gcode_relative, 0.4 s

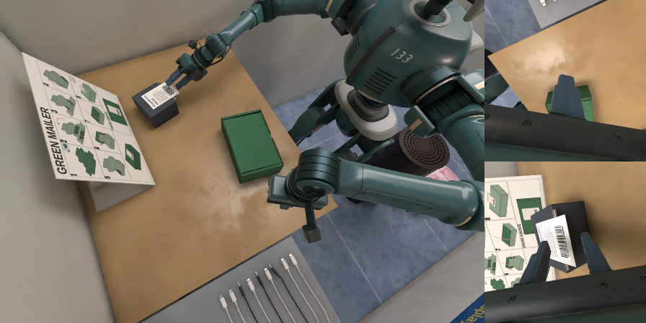R 636 -314 89, 80 -2 -59, -58 -22 -78, 44. L 502 260 229, 0 1 -100, 86 -50 0, 0. Base. Camera 683 326 766, -22 -35 -91, -92 39 7

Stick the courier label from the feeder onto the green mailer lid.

T1 G91 G1 X17.2 Y6.6 Z-0.2
